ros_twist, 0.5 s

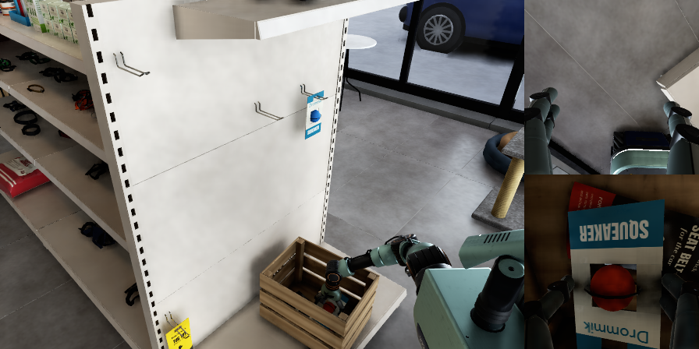R 239 -591 70, 0 -1 -100, 78 -63 1, 82, tips 0 -54 146, 12 46 146, -12 44 146. L 656 237 314, 0 0 -100, 0 -100 0, 126, tips 0 75 145, 12 -74 147, -12 -74 147. Camera 562 550 1494, -2 -85 -53, -100 2 0

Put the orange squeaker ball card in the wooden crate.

right_twist: {linear: {x: 0.001, y: 0.001, z: -0.015}, angular: {x: 0.00, y: 0.00, z: 0.00}}
right_gripper: {position: 0.067}
right_thumb: {thumb_x: 0.000, thumb_y: 0.000, thumb_z: 0.000}
right_index: {index_x: 0.000, index_y: 0.000, index_z: 0.000}
right_middle: {middle_x: 0.000, middle_y: 0.000, middle_z: 0.000}
left_twist: {linear: {x: 0.000, y: 0.000, z: 0.000}, angular: {x: 0.00, y: 0.00, z: 0.00}}
left_gripper: {position: 0.126}
left_thumb: {thumb_x: 0.000, thumb_y: 0.000, thumb_z: 0.000}
left_index: {index_x: 0.000, index_y: 0.000, index_z: 0.000}
left_middle: {middle_x: 0.000, middle_y: 0.000, middle_z: 0.000}
